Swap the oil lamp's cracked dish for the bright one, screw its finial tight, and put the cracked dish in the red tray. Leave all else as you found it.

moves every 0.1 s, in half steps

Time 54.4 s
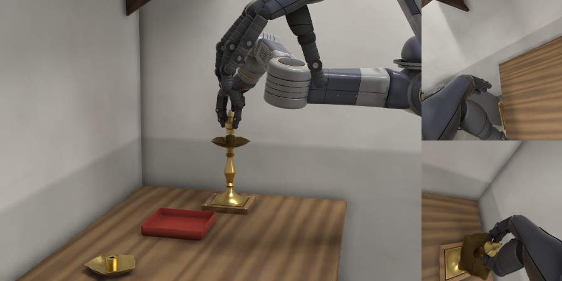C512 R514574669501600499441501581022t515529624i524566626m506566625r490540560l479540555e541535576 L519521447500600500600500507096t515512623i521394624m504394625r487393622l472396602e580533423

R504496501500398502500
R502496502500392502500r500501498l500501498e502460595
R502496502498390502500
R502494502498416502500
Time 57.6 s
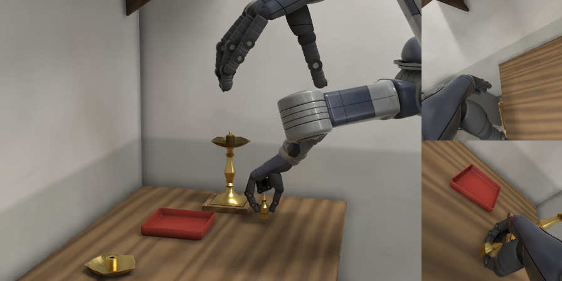C512 R535621633501600500405501531022t514529624i525565626m506566625r490543556l478542551e547551557 L519521447500600500600500507096t515512623i521394624m504394625r487393622l472396602e580533423

R502516502
R502514502
R502508502500502502500
hold
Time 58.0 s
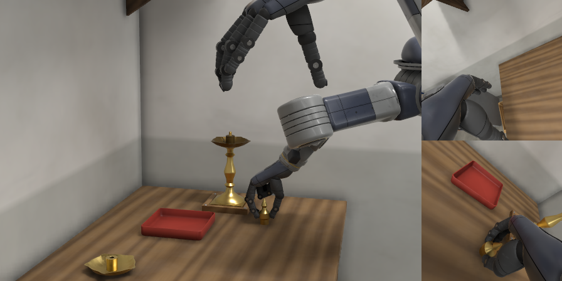C512 R535624633500600500405500532022t515529624i525565626m506566625r490543556l478542551e547553557 L519520447500600500600500507096t515512623i521394624m504394625r487393622l472396602e580533423

R502500500500500500500
hold
hold
Rt501511497i499494498m500495498
R500500500500502500500t499500500i500499500m500499500
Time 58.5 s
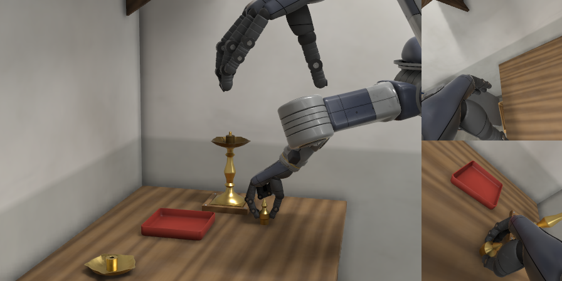C512 R535624633500600500405500532022t515529624i525565626m506566625r490543556l478542551e547553557 L519520447500600500600500507096t515512623i521394624m504394625r487393622l472396602e580533423

Rt500499500i500501500m500501500
R502496502t500498500i500503500m500503500
R502474502t501498500i500504500m500504500
R502446502500498500500t501493500i500509500m500508500r500499502l500499501e497466496
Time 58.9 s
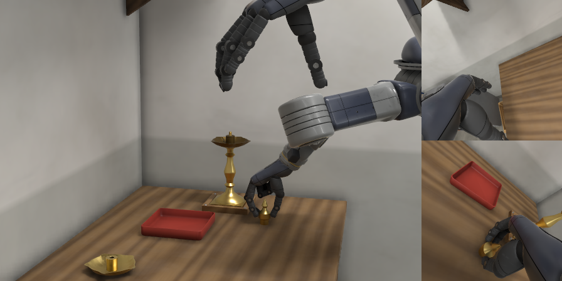C512 R535622633500600500405500533028t514525624i525568626m506569625r490543556l478542551e547552556 L519521447500600500600500507096t515512623i521394624m504394625r487393622l472396602e580533423

R501420504500498502500t500493500i499508500m500506500r500497503l501497503e496448499
R499404508501502504500i499505500r500499505l500499504e497442496
R498398513504506510500t500498500r500499503l500499503e503446493 Le500500500
R495398517507510515500r500501505l500501504e507450493
